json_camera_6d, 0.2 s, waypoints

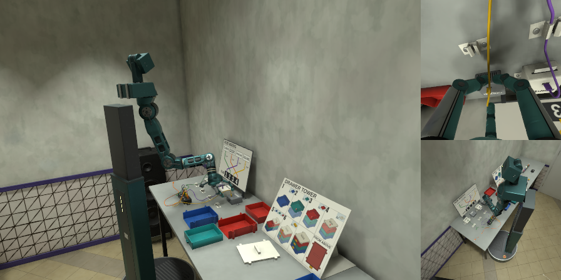R 79 346 1847, 46 85 25, 33 -43 84, 42, tips 0 -10 153, 9 5 152, -57 33 152. Base. Camera 825, -6 -97 -23
{"arm": {"position": [0.079, 0.346, 1.847], "rotation": [-0.825, 0.302, 0.479, 0.332, -0.427, 0.841], "gripper": 0.042, "thumb": [0.000, -0.010, 0.153], "index": [0.009, 0.005, 0.152], "middle": [-0.057, 0.033, 0.152]}, "base": [0.000, 0.000, 0.000]}

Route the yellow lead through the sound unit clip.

{"arm": {"position": [0.066, 0.342, 1.835], "rotation": [-0.838, 0.345, 0.423, 0.250, -0.445, 0.860], "gripper": 0.042, "thumb": [0.000, -0.010, 0.153], "index": [0.009, 0.005, 0.152], "middle": [-0.057, 0.033, 0.152]}, "base": [0.000, 0.000, 0.000]}
